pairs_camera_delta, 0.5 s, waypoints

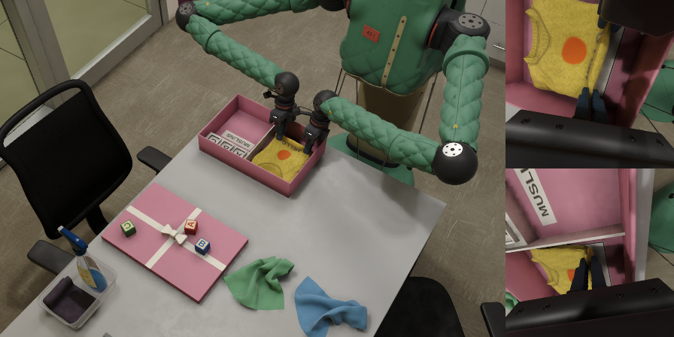R 101 -118 2015, -6 80 59, 56 -46 69, 8. L 195 -67 1976, -23 72 66, 53 -47 70, 6. Base. Camera 2324, 1 -61 -79

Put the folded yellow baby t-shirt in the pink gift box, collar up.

R: position x=+2 y=-1 z=+4 rotation rx=-0.1 ry=+0.0 rz=+0.0 grip=-1 | L: position x=+2 y=+0 z=+5 rotation rx=+0.0 ry=+0.0 rz=+0.0 grip=+1 | base forward=+0 left=+0 turn_left=+0.0
